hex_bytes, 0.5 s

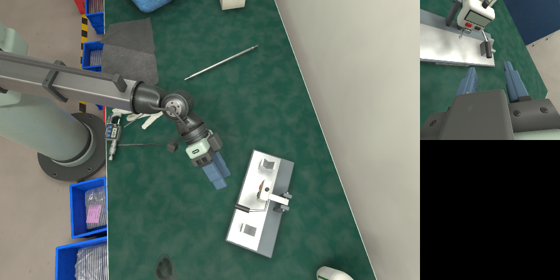R 19 627 132, 49 51 -71, -22 -71 -66, 46. Camera 781, -2 93 36, 100 2 0

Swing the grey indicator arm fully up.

7EB7DEBE27F582582F9DD
